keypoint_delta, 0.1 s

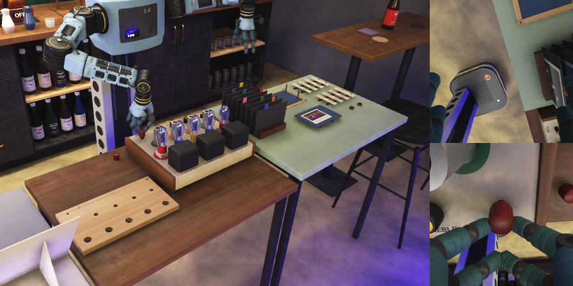R -240 841 1396, -14 97 19, -81 0 -58, 14, tips 18 -15 130, 19 15 130, -19 4 126, -19 -5 126. L 175 647 1859, 0 100 0, 39 0 -92, 112, tips 19 66 131, 19 -66 131, -19 -66 131, -19 66 131. Base. Camera 952, 4 54 84, 100 -7 0

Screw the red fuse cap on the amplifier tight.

R500498499493500490515500509t501532480i500454460m500466471r500534472 L500500499 B500500500
